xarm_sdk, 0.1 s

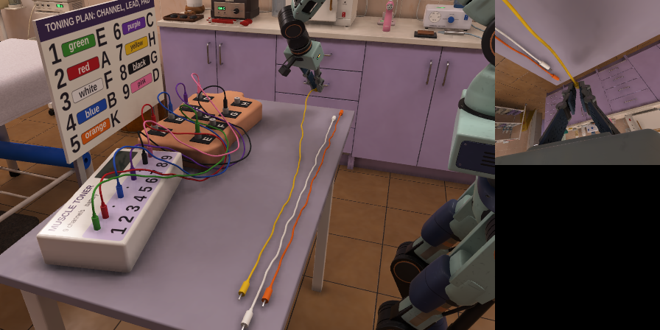R 512 -311 102, -12 -60 -79, 98 -19 0, 10. Base. Camera 133 965 549, 38 -78 -49, -90 -44 -1
arm.set_servo_cartesian([511.6, -310.5, 102.0, 179.7, 37.9, 78.6])
arm.set_gripper_position(62)
base.move(0.0, 0.0, 0.0)

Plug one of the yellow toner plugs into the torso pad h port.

arm.set_servo_cartesian([525.5, -302.6, 128.0, 179.9, 30.8, 72.2])
arm.set_gripper_position(35)
base.move(-0.1, 0.1, 0.0)
